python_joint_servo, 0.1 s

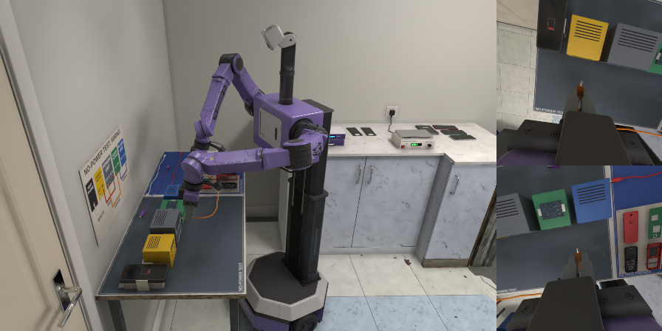R joints 150 -11 32 104 -11 -49 88, 464 -27 202, 16 -8 -98, -42 -91 0, 10. L joints 109 47 65 84 -53 -85 33, 604 271 202, 16 -8 -98, -42 -91 0, 10. Torso joints 814. Base. Camera 873 1296 944, -39 -80 -46, -90 44 0
right.servo_j([2.613, -0.187, 0.564, 1.812, -0.201, -0.863, 1.539])
right.gripper.move(0.010)
left.servo_j([1.908, 0.827, 1.139, 1.463, -0.918, -1.478, 0.568])
left.gripper.move(0.010)
torso.move(0.814)
base.move(0.000, 0.000, 0.000)

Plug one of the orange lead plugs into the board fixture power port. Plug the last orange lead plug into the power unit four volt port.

right.servo_j([2.619, -0.184, 0.566, 1.820, -0.201, -0.859, 1.539])
right.gripper.move(0.000)
left.servo_j([1.911, 0.826, 1.137, 1.468, -0.918, -1.479, 0.575])
left.gripper.move(0.000)
base.move(0.001, 0.000, -0.002)
